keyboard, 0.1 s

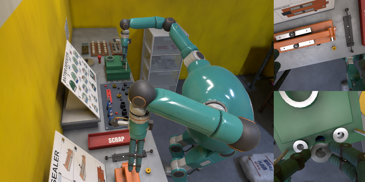R -46 718 1288, 0 100 1, 4 -1 100, 27, tips 0 -22 145, 12 22 147, -12 22 146. L 35 561 392, 0 100 0, 8 0 100, 126, tips 0 75 145, 12 -74 147, -12 -74 147. Base. Camera 862, 4 63 78, 100 -7 0

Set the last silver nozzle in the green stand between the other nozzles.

R> f10 x15
